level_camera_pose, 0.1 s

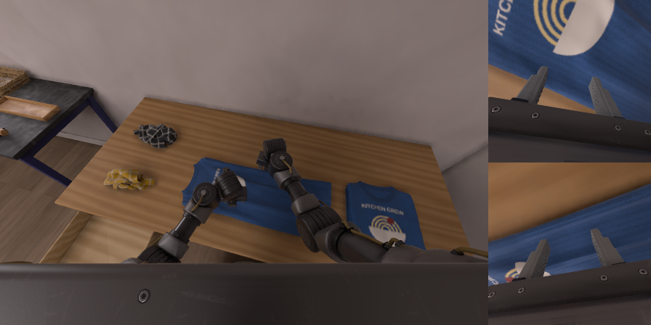R 114 754 464, 1 99 16, 93 5 -36, 64. L -42 754 313, 3 99 17, 100 -4 2, 64. Base. Head 0 56. Camera 1629, 0 83 56, 100 0 0
R528688366501599516593505464064 L490689328503599517600496502064 B500500500 E500500

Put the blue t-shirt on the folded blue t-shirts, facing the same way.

R525692367502599515595503469064 L499692323504599516599498490064
